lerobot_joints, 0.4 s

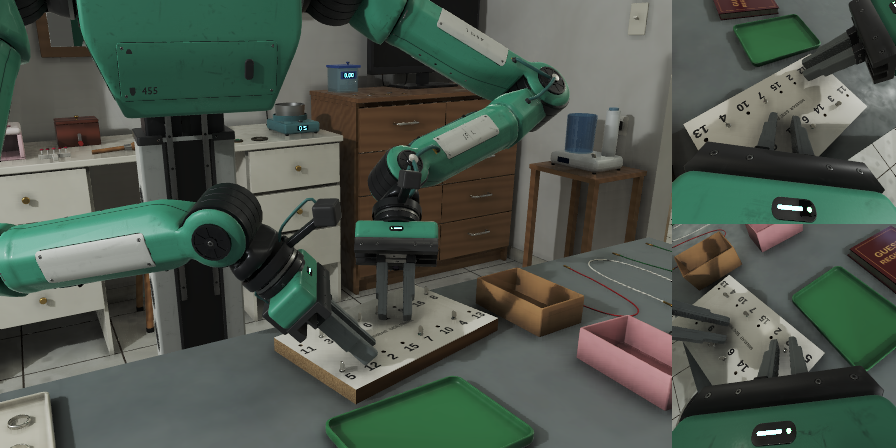R joints 29 17 -56 101 -137 58 -12, 521 92 817, 25 66 -71, 94 -35 0, 15. L joints 29 59 -77 129 -3 -49 -116, 444 172 813, 65 -35 -67, -47 -88 -1, 20. Torso joints 675. Camera 1067 -160 1151, -88 36 -30, 38 93 -1
{"right_j1.pos": 29.3, "right_j2.pos": 17.3, "right_j3.pos": -56.3, "right_j4.pos": 100.7, "right_j5.pos": -136.7, "right_j6.pos": 57.8, "right_j7.pos": -12.5, "right_grip.pos": 14, "left_j1.pos": 28.9, "left_j2.pos": 58.8, "left_j3.pos": -77.3, "left_j4.pos": 129.2, "left_j5.pos": -2.6, "left_j6.pos": -49.0, "left_j7.pos": -116.1, "left_grip.pos": 19, "t1.pos": 675.5}

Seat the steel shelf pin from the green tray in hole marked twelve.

{"right_j1.pos": 29.2, "right_j2.pos": 17.2, "right_j3.pos": -55.2, "right_j4.pos": 102.1, "right_j5.pos": -136.8, "right_j6.pos": 59.6, "right_j7.pos": -12.3, "right_grip.pos": 16, "left_j1.pos": 29.8, "left_j2.pos": 59.2, "left_j3.pos": -77.6, "left_j4.pos": 130.0, "left_j5.pos": -0.9, "left_j6.pos": -50.3, "left_j7.pos": -117.0, "left_grip.pos": 19, "t1.pos": 674.4}
